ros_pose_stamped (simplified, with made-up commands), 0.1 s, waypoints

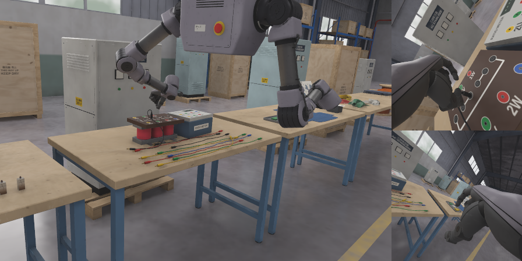R 511 -172 283, 42 43 -80, 61 51 60, 42, tips 15 5 124, 24 80 114, 5 44 74, -11 40 66, -27 38 60. L 226 599 197, -17 33 -93, -44 -87 -23, 10, tips 16 -29 109, 22 -64 110, 5 -44 76, -11 -40 67, -27 -38 60. Base. Camera -1001 -738 552, 74 62 -26, 65 -75 7
right_pose: {position: {x: 0.5106, y: -0.1716, z: 0.2835}, orientation: {x: 0.394, y: 0.862, z: 0.300, w: 0.109}}
right_gripper: {position: 0.0422}
right_thumb: {thumb_x: 0.0154, thumb_y: 0.0046, thumb_z: 0.1236}
right_index: {index_x: 0.0238, index_y: 0.0800, index_z: 0.1145}
right_middle: {middle_x: 0.0050, middle_y: 0.0437, middle_z: 0.0744}
right_ring: {ring_x: -0.0113, ring_y: 0.0402, ring_z: 0.0661}
right_little: {little_x: -0.0271, little_y: 0.0379, little_z: 0.0599}
left_pose: {position: {x: 0.2259, y: 0.5990, z: 0.1967}, orientation: {x: -0.959, y: 0.211, z: 0.119, w: 0.145}}
left_gripper: {position: 0.0099}
left_thumb: {thumb_x: 0.0156, thumb_y: -0.0289, thumb_z: 0.1087}
left_index: {index_x: 0.0224, index_y: -0.0640, index_z: 0.1097}
left_middle: {middle_x: 0.0050, middle_y: -0.0436, middle_z: 0.0759}
left_ring: {ring_x: -0.0112, ring_y: -0.0398, ring_z: 0.0673}
left_little: {little_x: -0.0270, little_y: -0.0376, little_z: 0.0597}
base: {forward: 0.0000, left: 0.0000, turn_left: 0.000}

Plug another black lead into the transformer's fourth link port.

right_pose: {position: {x: 0.5108, y: -0.1729, z: 0.2823}, orientation: {x: 0.394, y: 0.862, z: 0.300, w: 0.109}}
right_gripper: {position: 0.0306}
right_thumb: {thumb_x: 0.0154, thumb_y: 0.0138, thumb_z: 0.1103}
right_index: {index_x: 0.0228, index_y: 0.0706, index_z: 0.1097}
right_middle: {middle_x: 0.0050, middle_y: 0.0433, middle_z: 0.0746}
right_ring: {ring_x: -0.0111, ring_y: 0.0400, ring_z: 0.0662}
right_little: {little_x: -0.0268, little_y: 0.0372, little_z: 0.0605}
left_pose: {position: {x: 0.2321, y: 0.5700, z: 0.2175}, orientation: {x: -0.952, y: 0.254, z: 0.146, w: 0.089}}
left_gripper: {position: 0.0102}
left_thumb: {thumb_x: 0.0159, thumb_y: -0.0293, thumb_z: 0.1088}
left_index: {index_x: 0.0226, index_y: -0.0634, index_z: 0.1098}
left_middle: {middle_x: 0.0050, middle_y: -0.0436, middle_z: 0.0748}
left_ring: {ring_x: -0.0113, ring_y: -0.0397, ring_z: 0.0664}
left_little: {little_x: -0.0274, little_y: -0.0378, little_z: 0.0592}
base: {forward: 0.0005, left: -0.0009, turn_left: 0.000}
